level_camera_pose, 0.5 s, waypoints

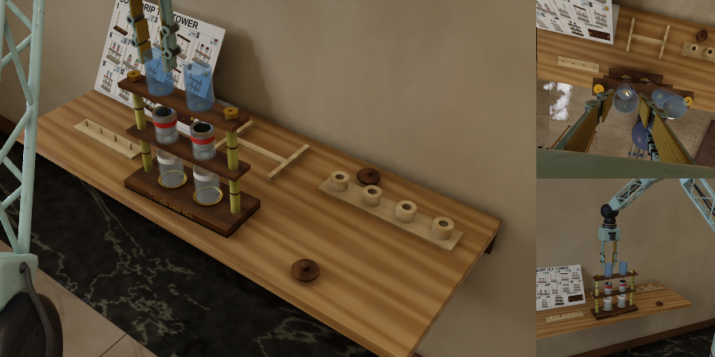R -234 593 1148, 0 100 0, 82 0 -57, 56. Base. Camera 957, 0 63 78, 100 0 0
R441648537500600500582500443056 B500500500

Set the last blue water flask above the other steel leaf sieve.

R441649537500600500582500443073
